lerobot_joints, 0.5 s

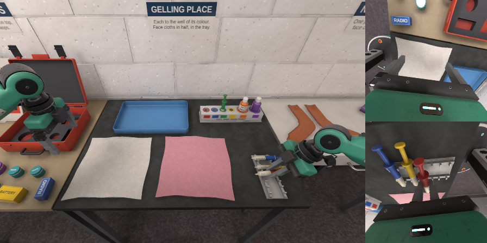R joints 58 80 -74 123 97 -62 -59, 431 -316 850, 2 44 -90, -100 -7 -5, 16. L joints 54 67 -42 115 84 -108 -48, 495 393 966, 0 0 -100, 100 1 0, 110. Torso joints 591. Base. Head 0 44. Camera 136 0 1386, 72 0 -70, 0 -100 0
{"right_j1.pos": 57.9, "right_j2.pos": 80.4, "right_j3.pos": -74.2, "right_j4.pos": 122.9, "right_j5.pos": 97.4, "right_j6.pos": -61.8, "right_j7.pos": -59.0, "right_grip.pos": 14, "left_j1.pos": 54.0, "left_j2.pos": 67.0, "left_j3.pos": -42.4, "left_j4.pos": 115.2, "left_j5.pos": 83.6, "left_j6.pos": -107.7, "left_j7.pos": -47.8, "left_grip.pos": 100, "t1.pos": 591.4, "forward.pos": 0.0, "left.pos": 0.0, "turn_left.pos": 0.0, "pan.pos": 0.1, "tilt.pos": 44.1}

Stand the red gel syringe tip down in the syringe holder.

{"right_j1.pos": 65.9, "right_j2.pos": 69.7, "right_j3.pos": -76.2, "right_j4.pos": 126.4, "right_j5.pos": 80.1, "right_j6.pos": -70.2, "right_j7.pos": -54.2, "right_grip.pos": 10, "left_j1.pos": 54.0, "left_j2.pos": 67.0, "left_j3.pos": -42.4, "left_j4.pos": 115.3, "left_j5.pos": 83.6, "left_j6.pos": -107.7, "left_j7.pos": -47.8, "left_grip.pos": 100, "t1.pos": 591.2, "forward.pos": 0.0, "left.pos": 0.0, "turn_left.pos": 0.0, "pan.pos": 0.1, "tilt.pos": 44.0}
